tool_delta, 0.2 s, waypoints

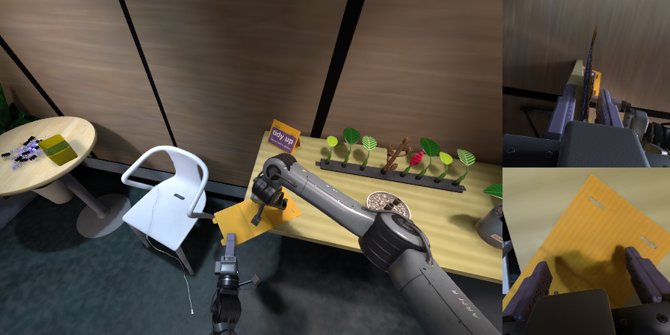R 69 681 419, 12 93 36, 96 -1 -30, 94. L -69 721 295, 1 0 100, 0 -100 0, 28. Base. Camera 721, 0 75 66, 100 0 0

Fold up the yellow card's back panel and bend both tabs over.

R500500500501500499500 L475500495500527500500 B500500500
